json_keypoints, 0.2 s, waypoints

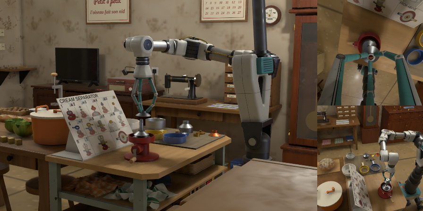R 482 157 217, -1 -1 -100, -18 -98 1, 21, tips 0 -14 198, 16 10 199, -16 10 199. Base. Camera -629 1770 526, 53 -83 -14, -84 -54 1
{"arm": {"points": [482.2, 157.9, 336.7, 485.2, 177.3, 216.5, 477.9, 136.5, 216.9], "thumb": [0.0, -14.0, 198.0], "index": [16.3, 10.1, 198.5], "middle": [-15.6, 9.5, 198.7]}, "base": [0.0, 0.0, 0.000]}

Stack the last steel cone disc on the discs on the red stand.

{"arm": {"points": [486.3, 164.4, 327.8, 488.4, 177.5, 207.8, 483.7, 151.4, 207.8], "thumb": [0.0, 3.6, 191.3], "index": [-8.4, -4.2, 188.5], "middle": [8.5, -6.4, 187.8]}, "base": [0.0, 0.1, 0.000]}
